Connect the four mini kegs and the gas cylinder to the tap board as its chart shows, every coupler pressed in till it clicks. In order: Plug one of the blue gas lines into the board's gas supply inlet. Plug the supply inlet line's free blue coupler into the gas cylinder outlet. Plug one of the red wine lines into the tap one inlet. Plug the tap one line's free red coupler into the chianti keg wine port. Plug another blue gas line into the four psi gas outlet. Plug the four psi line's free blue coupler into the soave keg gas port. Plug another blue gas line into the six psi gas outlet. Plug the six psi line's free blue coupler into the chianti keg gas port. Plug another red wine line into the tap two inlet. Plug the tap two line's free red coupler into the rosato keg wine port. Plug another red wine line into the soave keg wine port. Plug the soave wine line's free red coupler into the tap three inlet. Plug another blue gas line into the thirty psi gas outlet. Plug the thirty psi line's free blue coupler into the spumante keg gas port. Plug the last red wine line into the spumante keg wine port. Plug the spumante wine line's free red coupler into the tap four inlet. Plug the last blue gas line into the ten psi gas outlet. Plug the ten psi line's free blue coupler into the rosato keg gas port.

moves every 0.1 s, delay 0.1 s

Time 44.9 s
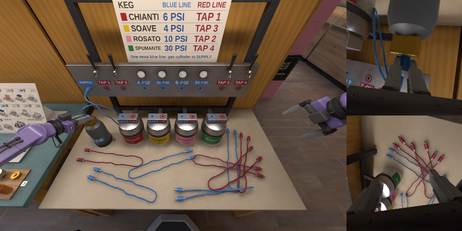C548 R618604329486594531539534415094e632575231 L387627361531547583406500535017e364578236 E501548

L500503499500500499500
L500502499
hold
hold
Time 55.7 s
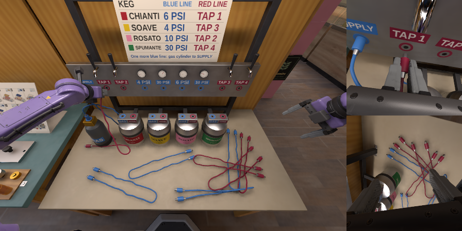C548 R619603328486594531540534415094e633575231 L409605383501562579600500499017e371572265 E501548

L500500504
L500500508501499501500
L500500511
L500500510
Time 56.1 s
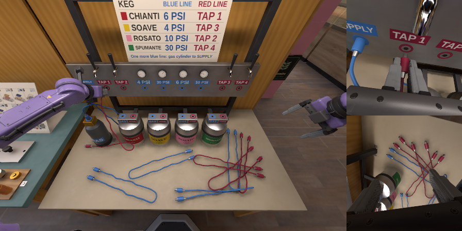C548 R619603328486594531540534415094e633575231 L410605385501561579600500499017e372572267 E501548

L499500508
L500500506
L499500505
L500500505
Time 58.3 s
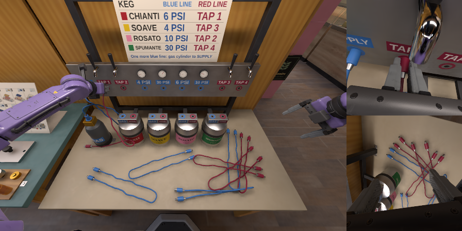C548 R619603328486594531540534415094e633575231 L409606390501561579600500499017e375572271 E501548

hold
L500500502
L500501501500500500500
hold
hold
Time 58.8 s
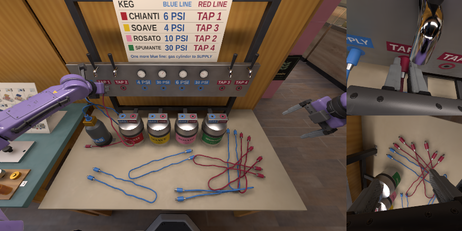C548 R618603328486594531540534415094e633575231 L409606391501561579600500499017e374572271 E501548

hold
L500500500
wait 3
L500500500500500500521
hold
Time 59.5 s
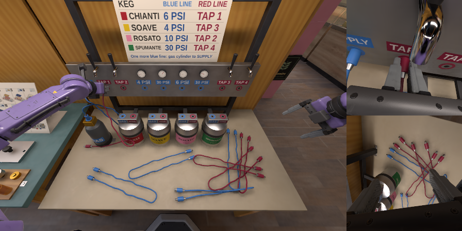C548 R618603328486594531540534415094e633575231 L409606390501561579600500499017e374572270 E501548

hold
L500500500
hold
L500497497
L499493491
L497490479498499501500
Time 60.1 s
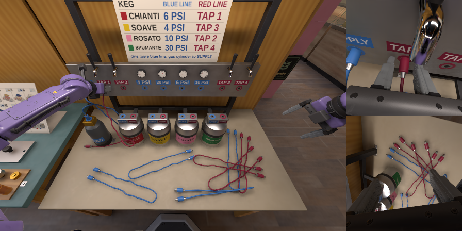C548 R619603328486594531540534415094e633575231 L409605390501561579600500499038e374572269 E501548

L494490466495498501500
L490495452490496502500
L485502440485495502500
L482508433482493503500
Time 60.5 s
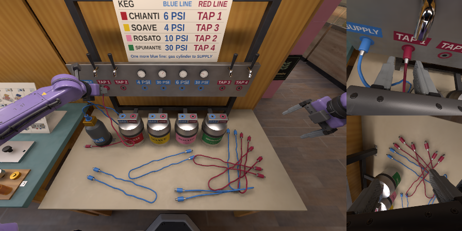C548 R619603328486594531540534415094e633575231 L407602377497567574600502502038e369570260 E501548

L480511430480493502500
L479512430481492502500
L477513430481491501500
L476515431482488500500
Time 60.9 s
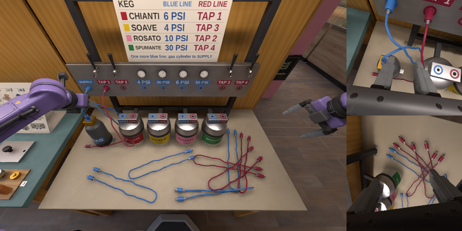C548 R619603328486594531540534415094e633575231 L400606352489581558599506510038e365572245 E501548

L474517433483486498500
L472522438485483496500
L469527445487479494500e500508462
L468533458490475492500e501504469
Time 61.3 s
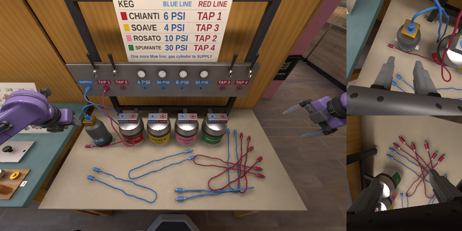C548 R618603328486594531540534415094e633575231 L390612329484591539596506527038e364576230 E501548

L468537471493471491500
L470541486496469489500
L472541498499469489500
L475542509501469489500
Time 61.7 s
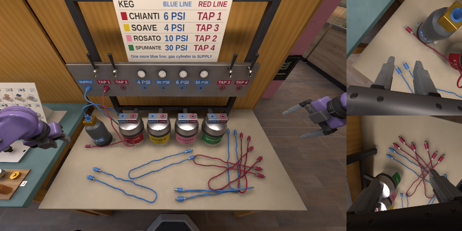C548 R618603328486594531540534415094e633575231 L379626319484595526581497559038e365577225 E501548

L479542516502469489500
L483542522502470488500
L485541527503470487500
L489540531503471486500
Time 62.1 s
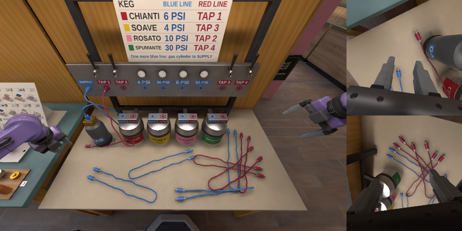C548 R619603328486594531540534415094e633575231 L372641325489597522552486585038e364576232 E501548

L493540534504472485500
L497538534503475485500
L500534531503478486500
L501528525502484489500
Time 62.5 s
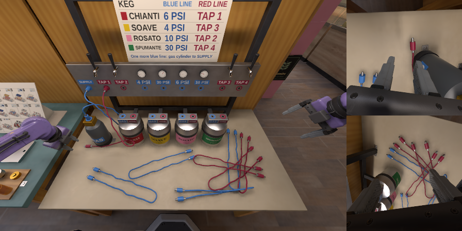C548 R619603328486594531540534415094e633575231 L369656337500597523517477596038e365576246 E501548

L501523519502490493500
L501516512502495496500
hold
hold
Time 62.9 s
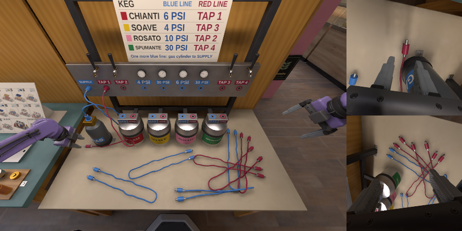C548 R619603328486594531540534415094e633575231 L369664343506597525502475597038e367577252 E501548

hold
L500501500500500501487
L501506503
L502513506500499501500
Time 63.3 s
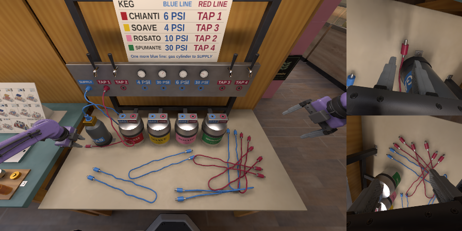C548 R619603328486594531540534415094e633575231 L369664343506596526502474597025e367577252 E501548

L503523509500498502500
L503530511500497503500
L503532509500497503500
L502529507
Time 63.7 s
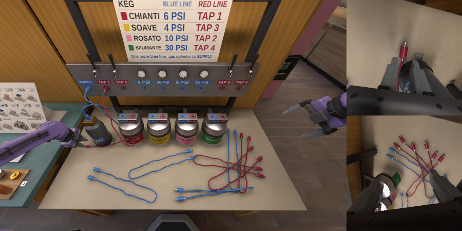C548 R619603328486594531540534415094e633575231 L370671346503597525501475597025e369579258 E501548

L501522504
L500517502501499501500
L500511501
L501508500
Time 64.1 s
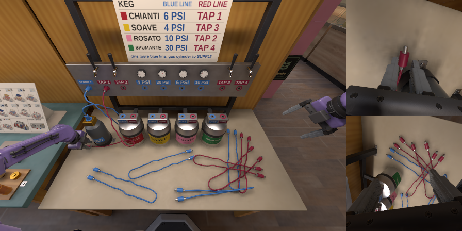C548 R619603328486594531540534415094e633575231 L371681348500597526499474597025e372582264 E501548

L500504500500500500500
hold
hold
L500499500500500500475
